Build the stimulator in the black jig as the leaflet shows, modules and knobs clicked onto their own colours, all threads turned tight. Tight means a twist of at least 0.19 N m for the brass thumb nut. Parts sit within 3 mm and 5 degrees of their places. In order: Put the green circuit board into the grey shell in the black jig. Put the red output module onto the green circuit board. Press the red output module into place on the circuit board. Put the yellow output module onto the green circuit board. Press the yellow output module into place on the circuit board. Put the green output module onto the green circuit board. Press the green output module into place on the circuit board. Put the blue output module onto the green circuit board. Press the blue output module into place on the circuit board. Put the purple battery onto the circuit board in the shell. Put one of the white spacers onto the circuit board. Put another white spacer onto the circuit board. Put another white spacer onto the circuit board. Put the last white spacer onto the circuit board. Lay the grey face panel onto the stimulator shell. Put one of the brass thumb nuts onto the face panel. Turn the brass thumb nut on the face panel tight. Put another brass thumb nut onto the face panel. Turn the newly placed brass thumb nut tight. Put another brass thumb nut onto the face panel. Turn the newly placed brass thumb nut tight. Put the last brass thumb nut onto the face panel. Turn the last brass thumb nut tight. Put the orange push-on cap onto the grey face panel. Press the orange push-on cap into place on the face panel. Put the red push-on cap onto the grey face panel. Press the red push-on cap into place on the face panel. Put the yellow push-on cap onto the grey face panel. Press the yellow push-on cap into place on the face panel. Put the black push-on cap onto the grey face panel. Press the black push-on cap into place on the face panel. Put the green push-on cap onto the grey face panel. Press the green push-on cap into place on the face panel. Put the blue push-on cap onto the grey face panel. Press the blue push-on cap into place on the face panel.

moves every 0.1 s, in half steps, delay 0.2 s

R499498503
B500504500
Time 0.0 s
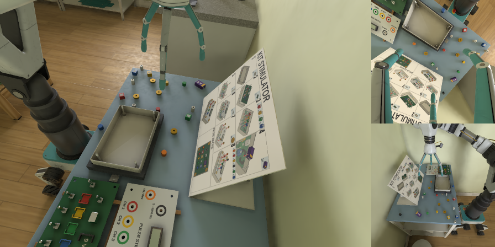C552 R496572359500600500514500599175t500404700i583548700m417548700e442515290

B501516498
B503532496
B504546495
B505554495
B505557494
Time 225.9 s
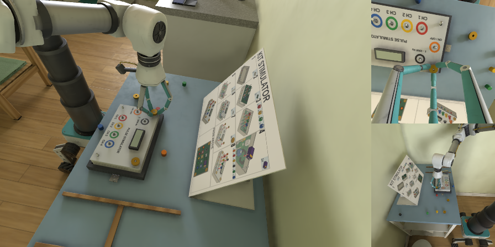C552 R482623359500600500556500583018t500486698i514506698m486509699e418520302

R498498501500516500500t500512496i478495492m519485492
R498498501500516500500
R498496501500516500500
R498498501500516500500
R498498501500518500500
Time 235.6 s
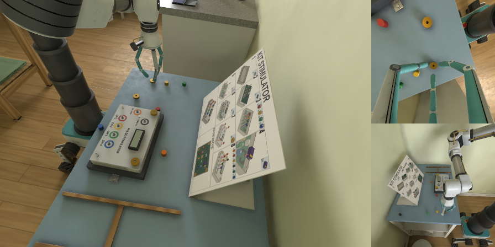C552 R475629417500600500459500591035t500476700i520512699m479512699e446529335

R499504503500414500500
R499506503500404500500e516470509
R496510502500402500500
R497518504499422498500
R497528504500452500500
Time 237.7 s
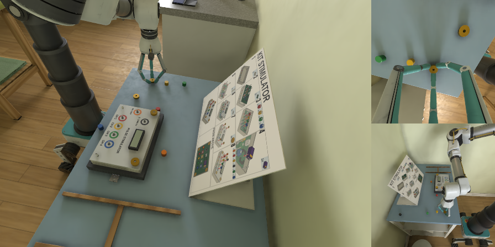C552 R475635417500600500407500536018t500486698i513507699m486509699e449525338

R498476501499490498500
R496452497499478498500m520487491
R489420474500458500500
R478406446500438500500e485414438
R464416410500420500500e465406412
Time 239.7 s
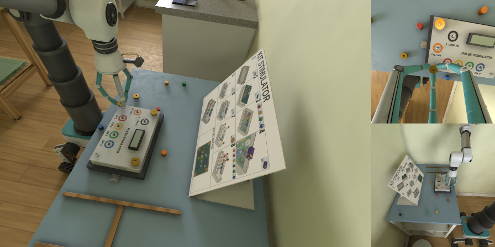C552 R454619364500600500448500415018t500486698i513508699m485509699e414500296

R501502506
R501504506
R500504504
R499508503t500512496m522488491
R498512501
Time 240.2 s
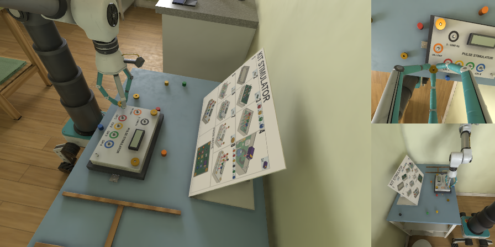C552 R454620365500600500448500415018t500486698i513508699m485509699e415501297

hold
hold
R497500504
hold
hold
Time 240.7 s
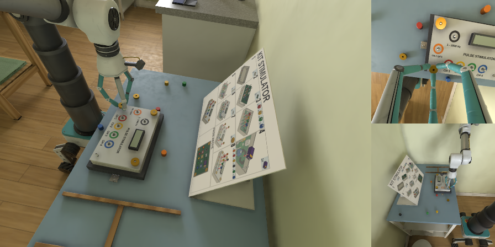C552 R454621365500600500448500415018t500486698i513508699m485509699e415502297

hold
R499500503
R499502503499508498500
R499504503499548498500e477530490
R498502501500596500500
R499498498500632500500
R499500498500648500500
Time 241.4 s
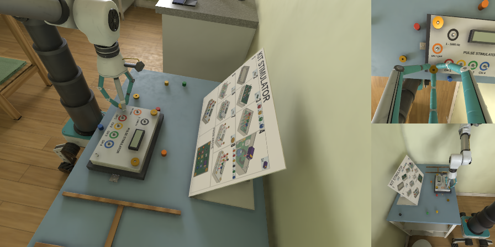C552 R454622365500600500430500428018t500486698i513507699m486510699e413505296

R497500499500652500500
R497498499499654498500
R497498499499654498500i479493492
R496498500500654500500m521486490e479520495
R496500502500654500500t499509498i482495494m517488492
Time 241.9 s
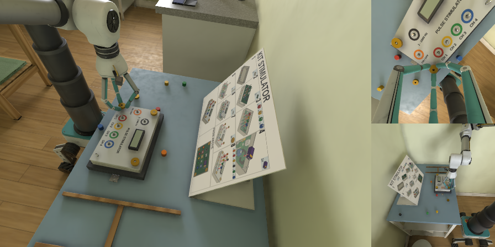C552 R454622364500600500404500526018t500486698i513507699m486510699e408512295

R496500502500654500500
R496498502498656501500m518489492
R496498502500656500500t499511496i480494493m521487491
R497500504500656500500t499512496i479493493e483520498
R497500504500654500500i479493492
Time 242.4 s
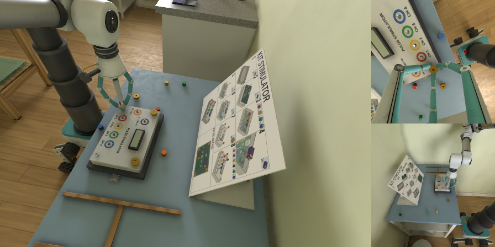C552 R454622364500600500480500598018t500486699i513508699m486509698e405517294

R497498504500654500500
R497498504500654500500
R498498505500654500500e484518499
R498498505500654500500
R500498504500656500500
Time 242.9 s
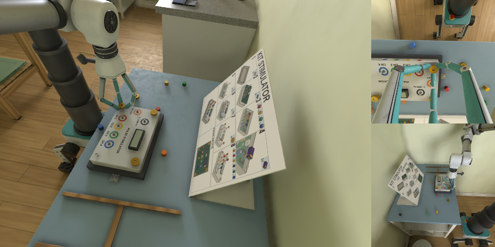C552 R453622364500600500578500563018t500486699i513508699m486509698e402522294

R500500504500656500500
R500500504500656500500e485520501
R500498504500654500500
R502498504500654500500
R502498504500654500500
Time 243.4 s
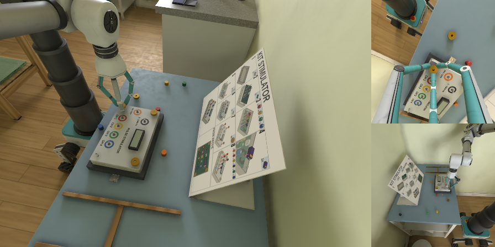C552 R454622365500600501591500458018t500486699i513508699m486509698e400526295

R501498502500654500500e486518503
R501500502498648501500t500509497i484496495m516490494
R500498500498610501500t500503499i495498498m505497498
R497498499500558500500t500499500i501500500m499500500
R497498499499484498500t500499500i501501500m499501500
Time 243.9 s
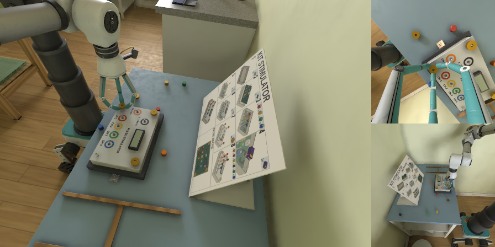C552 R454622365500600500511500401019t500485699i513508699m485509699e398531296

R497498499499420498500t500498500i501502500m499501500
R498498501500378500500t500498500i501502500m498501500e505476493
R498496501500360500500t500495500i504502500m496502500
R498496501500356500500t500495500i504502500
R497498504500354500500i504502500e510472493
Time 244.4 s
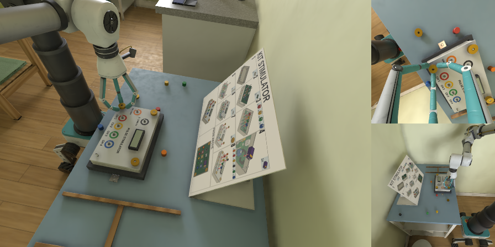C552 R454622364500600500555500416026t500481699i516510699m482511699e398529295

R497498504500354500500i502501501m499500501
R499498503500354500500
R499498503500354500500
R499498503500354500500
R498498501500354500500e512472496
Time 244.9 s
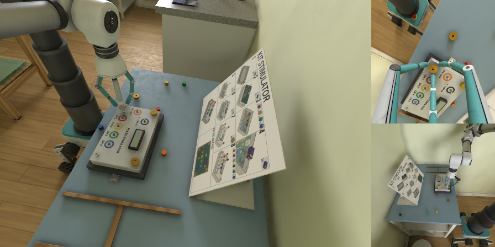C552 R454622365500600500600500505033t500477699i520511700m480512700e401524295

R499496503500354500500
R499496503500354500500
R499498503500354500500
R499498503500352500500
R498498501500352500500e511476499
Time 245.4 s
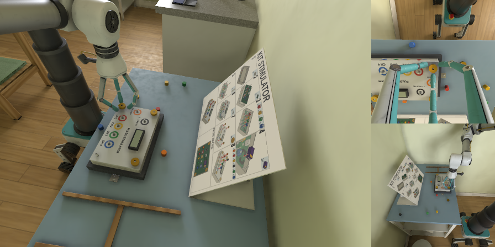C552 R454622365500600500546500589033t500477699i520511700m480512700e404520295

R498498501500354500500
R497498504500354500500
R497498504500354500500
R499496503499354498500e511474499
R499498503500354500500
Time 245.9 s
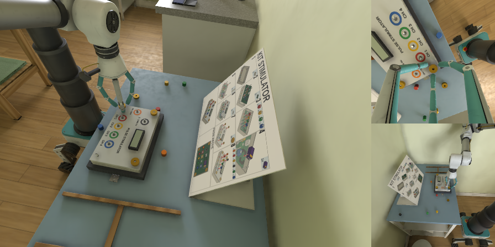C552 R454622365499600500447500584033t500477699i520511700m480512700e406516295

R499496503500354500500
R498498501500354500500
R498498501500354500500e509474500
R497498504500352500500
R499498503500352500500t500502501i497498500m503498500
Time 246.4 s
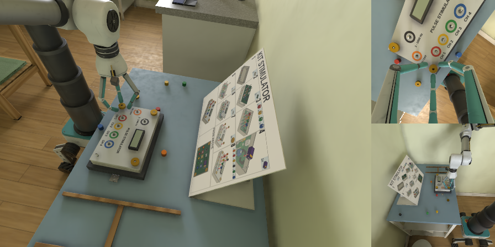C552 R454622364500600500400500497033t500477699i520511700m480512700e410511295

R499498503500354500500t500504501i495497500m505497500e513470502
R498500501500362500500t500505500
R498498501500400500500t500506500i495497500m505497500
R498498501500444500500t500504499i496498499m504498499
Rt500508497i491495496m510495496
